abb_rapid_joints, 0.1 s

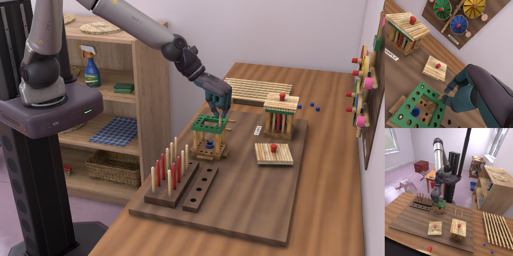R joints 4 32 40 101 -65 19 53, 560 271 168, 8 4 -100, 88 46 9, 0, tips 15 37 124, 16 56 126, 6 45 65, -10 42 58, -22 41 52. Torso joints 671. Base. Camera 1224 -633 684, -58 68 -45, 76 65 0
MoveAbsJ [3.5,32.2,39.6,101.0,-65.0,19.0,52.8], vmax, fine, tool0;
g_MoveTo 0.0;
Set_thumb [15.2,37.4,124.3];
Set_index [16.1,55.8,125.5];
Set_middle [6.2,44.6,64.9];
Set_ring [-10.5,41.7,57.7];
Set_little [-21.9,41.4,52.2];
Set_torso [671.2];
Set_base [0.0,0.0,0.0];

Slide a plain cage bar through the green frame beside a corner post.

MoveAbsJ [-1.8,33.5,32.3,102.3,-72.7,14.6,61.8], vmax, fine, tool0;
g_MoveTo 0.5;
Set_thumb [15.4,44.8,122.1];
Set_index [17.2,48.9,123.3];
Set_middle [6.2,44.6,64.8];
Set_ring [-10.6,41.9,57.6];
Set_little [-21.2,40.6,52.7];
Set_base [-0.2,0.1,0.0];
